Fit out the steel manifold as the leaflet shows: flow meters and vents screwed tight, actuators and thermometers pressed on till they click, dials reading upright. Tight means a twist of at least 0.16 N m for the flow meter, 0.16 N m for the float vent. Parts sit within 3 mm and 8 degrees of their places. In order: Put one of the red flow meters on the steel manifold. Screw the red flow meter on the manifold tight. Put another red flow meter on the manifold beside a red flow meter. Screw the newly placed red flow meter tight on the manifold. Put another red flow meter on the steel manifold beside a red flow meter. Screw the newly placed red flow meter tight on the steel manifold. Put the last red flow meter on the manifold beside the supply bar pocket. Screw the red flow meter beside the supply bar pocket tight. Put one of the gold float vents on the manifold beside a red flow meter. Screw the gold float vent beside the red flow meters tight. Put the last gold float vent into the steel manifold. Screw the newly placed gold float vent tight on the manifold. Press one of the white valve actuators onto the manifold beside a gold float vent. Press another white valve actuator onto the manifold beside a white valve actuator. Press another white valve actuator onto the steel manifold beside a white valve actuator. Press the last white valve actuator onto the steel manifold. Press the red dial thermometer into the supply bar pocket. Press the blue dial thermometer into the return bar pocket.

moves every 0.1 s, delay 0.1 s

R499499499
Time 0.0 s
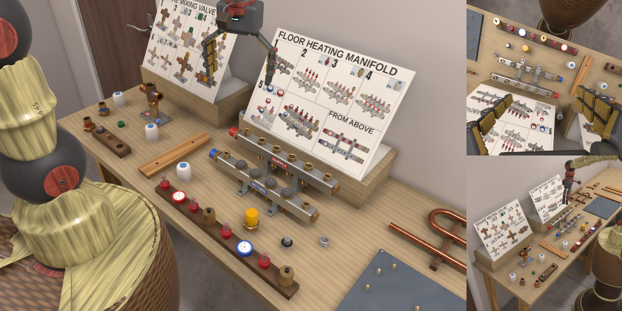C540 R502603444500600500408500539132e437488376

B499504500
B495513500
R498498499 B491525500
B487535500
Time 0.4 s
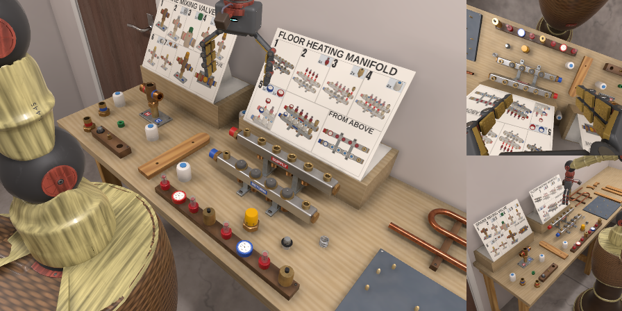C540 R500604445499600500408499539132e435488376

B485542500
B484545500
B485542500
B488535500
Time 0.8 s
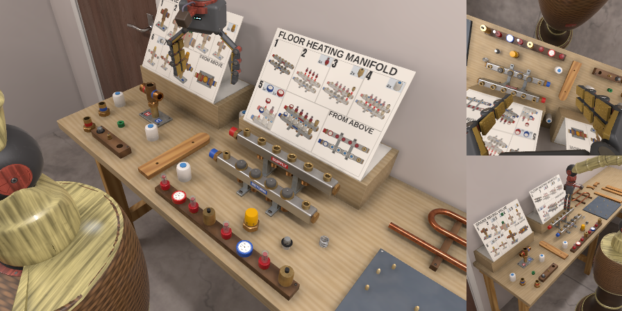C540 R480603446500600500408500539132e418488377

B491524500
B496512500
hold
hold
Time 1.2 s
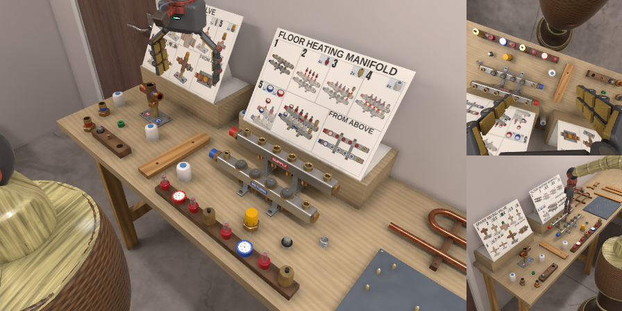C540 R471603446500600500408500539132e408488378

hold
hold
hold
hold
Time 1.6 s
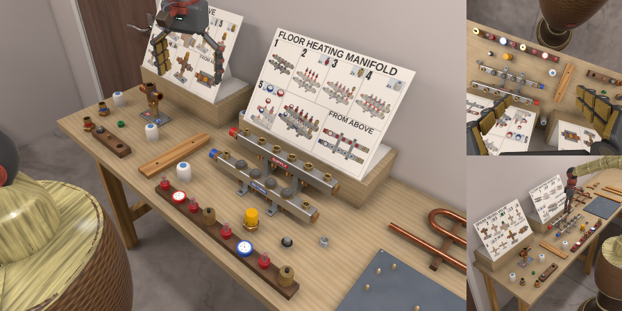C540 R472604446500600500408500539132e407488378

hold
hold
R503495493500499500460
R508491484500498500460
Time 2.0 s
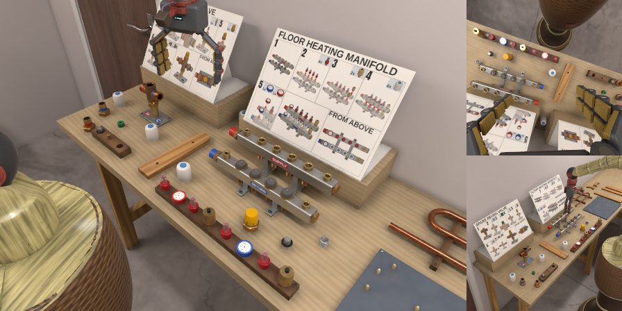C540 R472604446500600500408500539132e407488378

R517492467500495500460
R525496452500492500500
R532498442500490500500
R534499439500490499460
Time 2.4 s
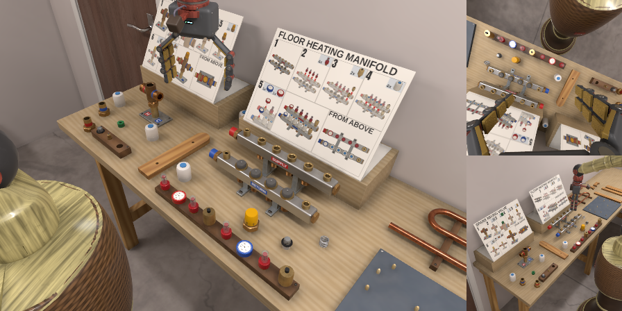C540 R480601432499600501405499531126e406487373

R535501439499490499460
R534502439498490499460
R534507440498490499460
R533512440499490499460
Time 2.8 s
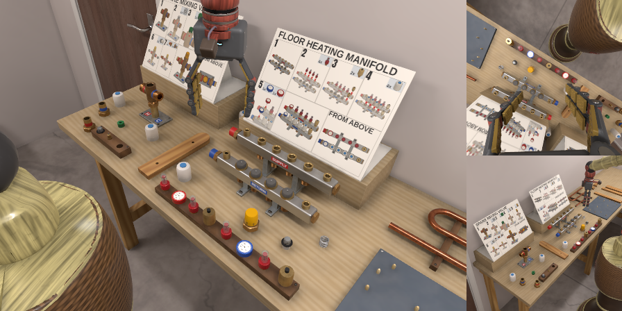C540 R494602408499600501401499517091e408487369

R532521442499490499460
R530529445499489499465
R526540451498489499500
R523547458498490498500
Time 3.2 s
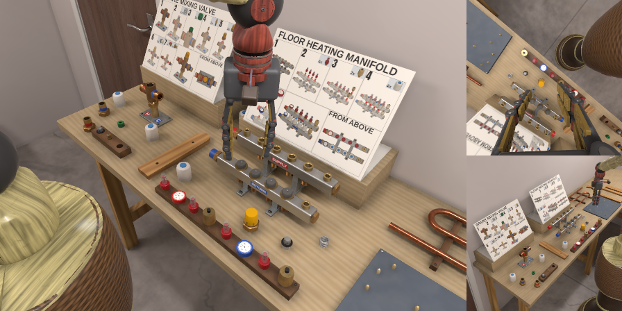C540 R506612385498600502400498502054e417489367

R518555466499490498500
R514560472499490499500
R509564479499489499500
R507564486499489498500
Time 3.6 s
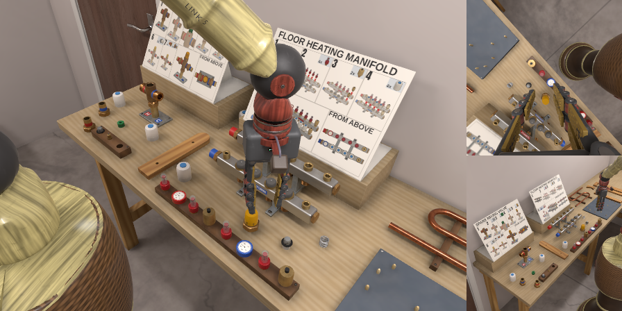C540 R514635372498600501401499488042e433496365

R504556492499489498500
R501545497499490499500
R499530499500492499500
R498517500500495499500
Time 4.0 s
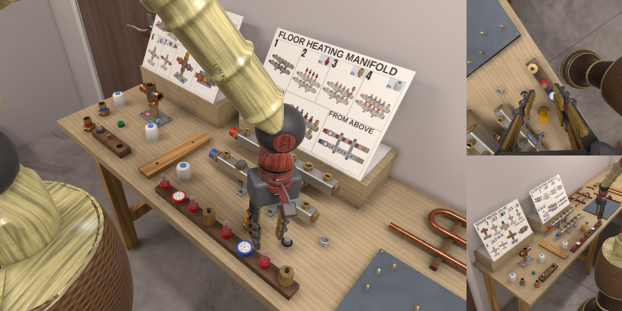C540 R516657369499600500403499474042e448505364

R498506499
R499501500500499499500
R499499500
hold
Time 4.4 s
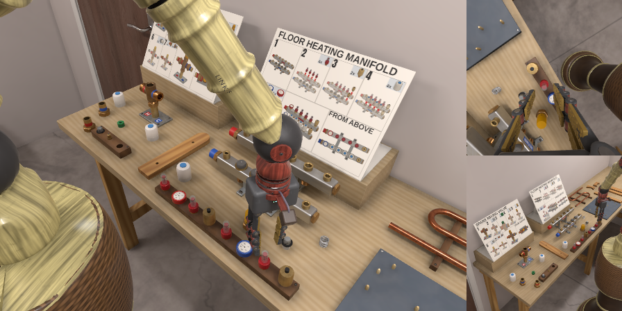C540 R515660369500600500404500471042e451507364

hold
hold
hold
R497497499
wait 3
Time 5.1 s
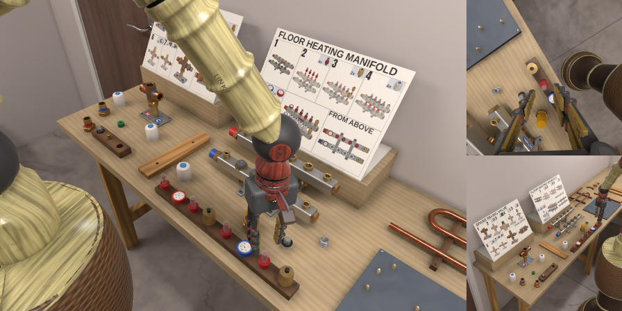C540 R515660369500600500404500471042e451507364

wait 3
R499506500
R500516500
R500528500
R500533499
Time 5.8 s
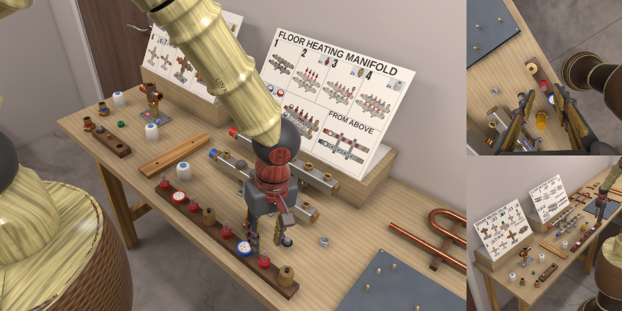C540 R515663369499600500404500471042e453509365

R499534499
R499529499
R498520500
R498511500500500499460
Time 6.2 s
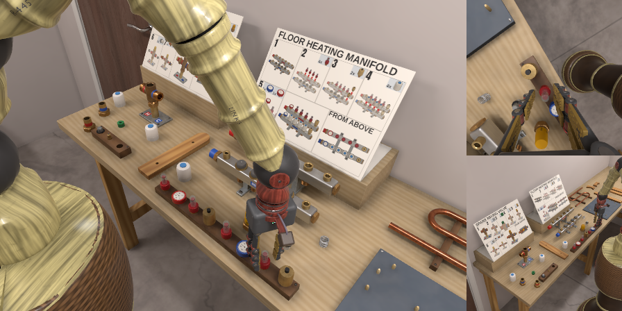C540 R516676369499600500404499471042e461517365

R498504500500500499460
R499502499500500499460
R499500499
R499499499500500500460
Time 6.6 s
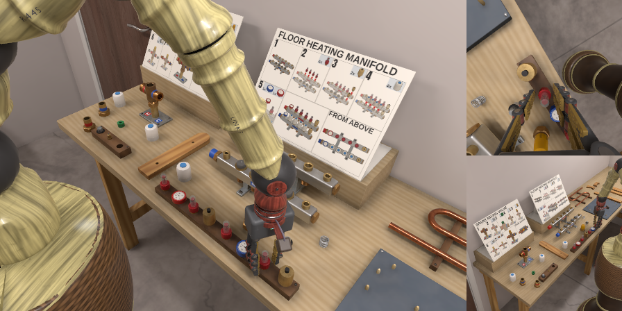C540 R515680369500600500404500471041e463519365

hold
hold
hold
hold
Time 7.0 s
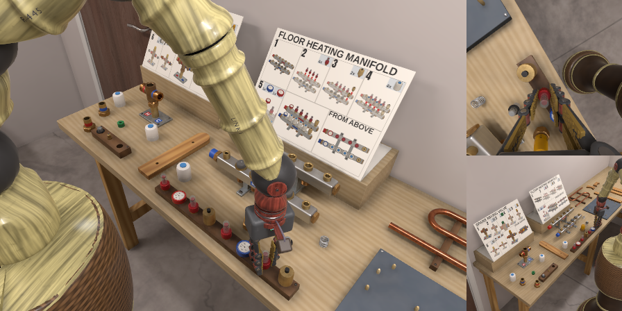C540 R516680369500600500404500471026e464520365

hold
R499490500
R499479500
R499462501500498500500
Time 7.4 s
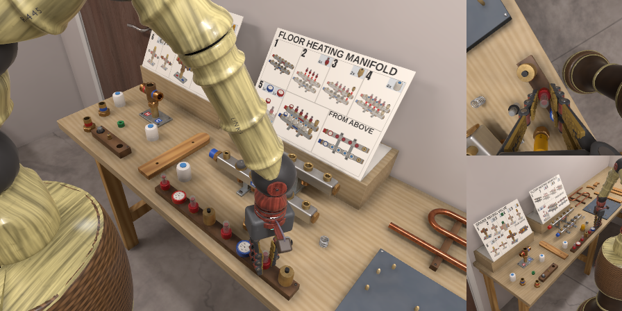C540 R515680369500600500404500471025e463519365

R500450504500496500500
R507444515500487500500
R512447528500478500500
R519455541500471501500
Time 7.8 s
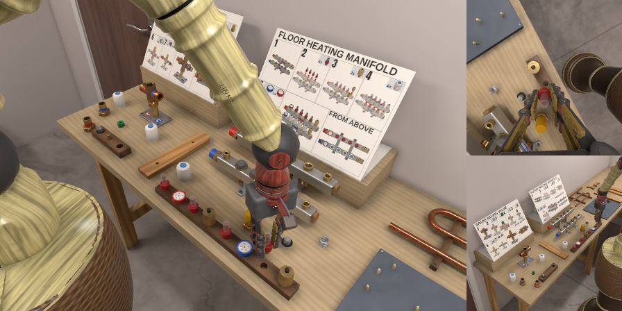C540 R516662371501600500407501463025e453509366

R523466549500468501500
R526476555500466501500
R526482557501466500500
R526487557501467500500
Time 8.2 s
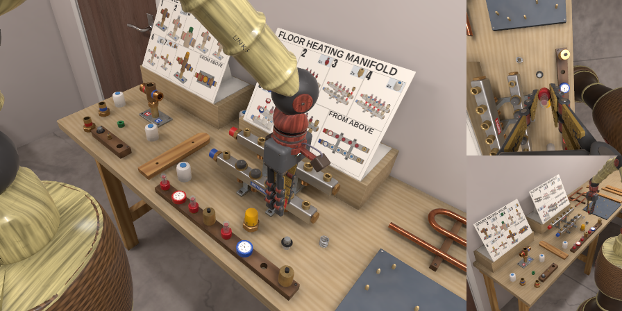C540 R526648390500600499431499428025e451507374

R526490557501467499500
R526494557501466499500
R524496555501466499500
R521498546501467500500
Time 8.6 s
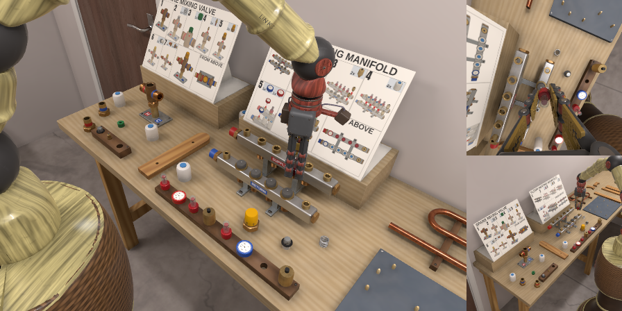C540 R537645413500600499471499404025e457513385

R516500535501469500500
R509502521501475499500
R503504510501482499500
R500502503501491499500
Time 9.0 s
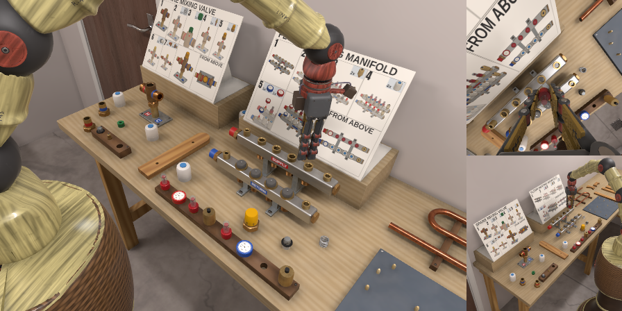C540 R545645429499600499513499401025e463519393

hold
hold
hold
R501500500
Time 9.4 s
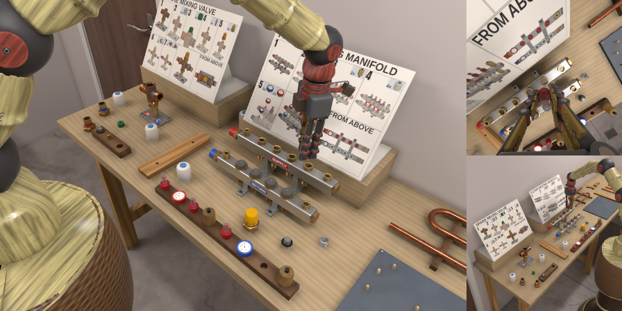C540 R545646430500600500521500402025e463520393

R504502500
R507504500
R508504501
R506506501
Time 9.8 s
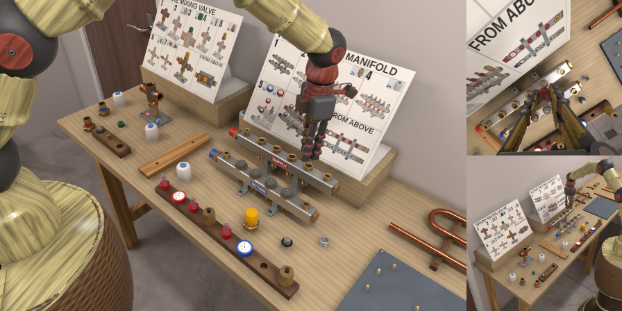C540 R548648430500600500521500402025e465522393

R503507500
R501507500
R499506499
R498505499
